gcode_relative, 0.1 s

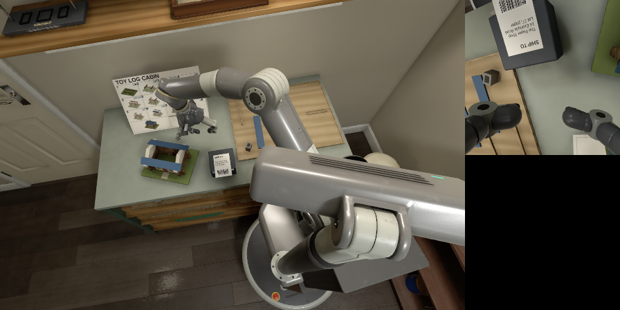R 555 294 189, -12 -27 -96, 41 86 -29, 42, tips 0 -34 158, 30 125 157, 0 31 160, -30 124 157. Base. Camera -70 266 1137, 45 -6 -89, -27 -96 -7

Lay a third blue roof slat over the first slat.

G91 G1 X4.4 Y-22.1 Z0.3 A0.5 B-0.5 C-8.3 S42.1
